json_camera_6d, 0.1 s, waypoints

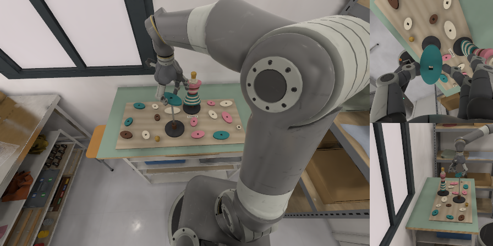R -67 -126 653, 0 56 83, 56 -69 47, 53, tips 0 -40 176, 30 94 177, 0 36 177, -30 94 177. Base. Camera 768, 0 -56 -83
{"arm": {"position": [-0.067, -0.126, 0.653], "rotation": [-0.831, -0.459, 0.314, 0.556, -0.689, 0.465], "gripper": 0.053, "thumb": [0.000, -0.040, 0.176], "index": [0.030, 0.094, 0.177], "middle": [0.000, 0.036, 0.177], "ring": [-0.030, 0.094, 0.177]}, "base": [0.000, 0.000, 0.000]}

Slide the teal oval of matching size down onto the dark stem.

{"arm": {"position": [-0.067, -0.118, 0.665], "rotation": [-0.831, -0.461, 0.313, 0.557, -0.689, 0.464], "gripper": 0.038, "thumb": [0.000, -0.032, 0.175], "index": [0.030, 0.094, 0.177], "middle": [0.000, 0.025, 0.175], "ring": [-0.030, 0.094, 0.177]}, "base": [0.000, 0.000, 0.000]}
